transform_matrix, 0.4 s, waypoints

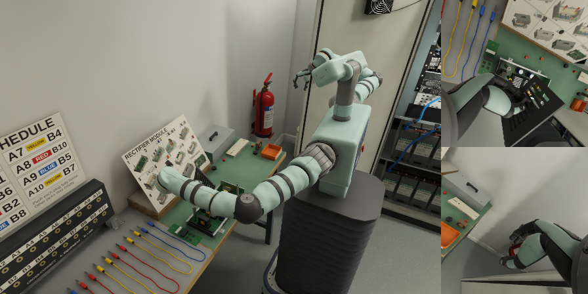R 296 -407 371, 0 0 -100, 98 -18 0, 39, tips 13 14 105, 20 64 106, 5 65 105. L 419 394 237, -27 -93 -26, -24 -20 95, 7, tips 13 -28 104, 21 -47 105, 6 -47 105. Base. Camera -113 1045 995, 45 -69 -57, -85 -52 -4
right matrix: 0.179 0.984 0.001 0.296 0.984 -0.179 0.000 -0.407 0.000 0.001 -1.000 0.371; gripper: 0.039; thumb: 0.013 0.014 0.105; index: 0.020 0.064 0.106; middle: 0.005 0.065 0.105
left matrix: 0.933 -0.239 -0.269 0.419 -0.318 -0.198 -0.927 0.394 0.168 0.951 -0.261 0.237; gripper: 0.007; thumb: 0.013 -0.028 0.104; index: 0.021 -0.047 0.105; middle: 0.006 -0.047 0.105
base: 0.000 0.000 0.000

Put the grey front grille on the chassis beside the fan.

right matrix: 0.179 0.984 0.000 0.297 0.984 -0.179 -0.001 -0.407 -0.001 0.001 -1.000 0.371; thumb: 0.013 0.013 0.105; middle: 0.005 0.064 0.105
left matrix: 1.000 -0.003 -0.009 0.414 -0.010 -0.193 -0.981 0.451 0.002 0.981 -0.193 0.096; gripper: 0.000; thumb: 0.015 -0.045 0.097; index: 0.019 -0.038 0.101; middle: 0.004 -0.039 0.101
